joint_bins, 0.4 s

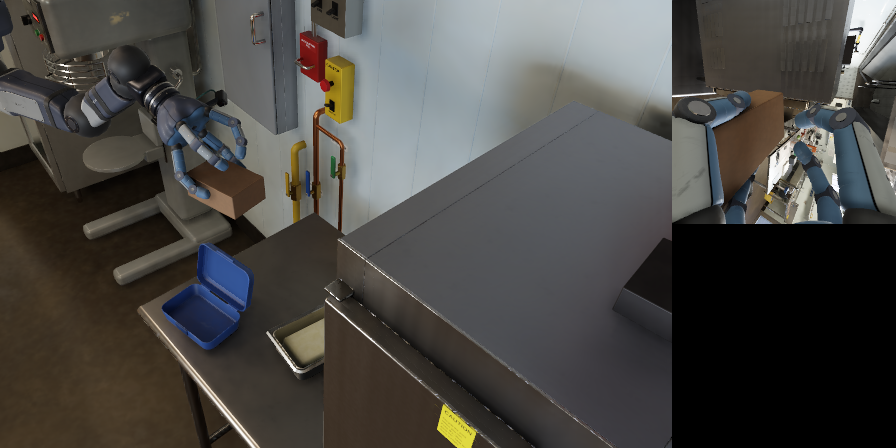R joints -23 84 55 25 -75 25, 724 238 763, 86 24 -46, 50 -61 62, 71, tips 0 -60 146, 28 0 143, 0 28 143, -61 4 147. Torso joints 678. Base. Camera 1472 -124 1332, -59 48 -65, 61 79 2

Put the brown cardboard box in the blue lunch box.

121 79 172 141 131 116 96 128 128 128 128 128 128 128 128 128 128 128 128 128 128 128 128
